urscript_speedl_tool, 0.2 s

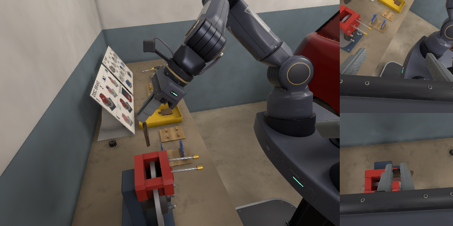R -87 262 389, -69 72 -12, -17 0 98, 13. L 229 140 205, -25 63 74, 83 -24 49, 110. Base. Camera 1400, -4 56 83, 100 7 0

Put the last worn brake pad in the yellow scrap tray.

speedl(in_tool([-0.085, 0.229, -0.002, 0.00, -0.10, -0.01]), a=5) # right
rq_move(255) # right
speedl(in_tool([0.001, 0.001, 0.001, 0.00, 0.00, 0.00]), a=5) # left
rq_move(0) # left
set_base([0.000, 0.000, 0.00])
